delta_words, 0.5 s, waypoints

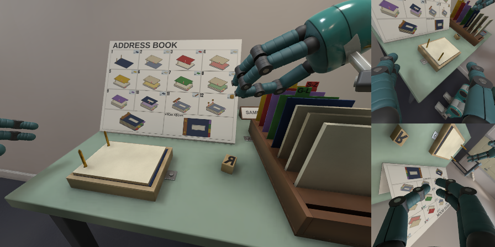R 104 55 247, -71 60 37, -69 -54 -48, 10, tips 0 -14 146, 12 13 147, -12 13 147. L -284 126 198, 79 43 44, 57 -26 -77, 126, tips 0 75 145, 12 -74 147, -12 -74 147. Base. Head 6 27. Camera 233, 0 45 89, 100 0 0

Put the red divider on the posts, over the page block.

R right 141 up 38 away 55 tipaway 14 ccw 28 tipright 12t500500500i500500500m500500500 L right 0 B500500500
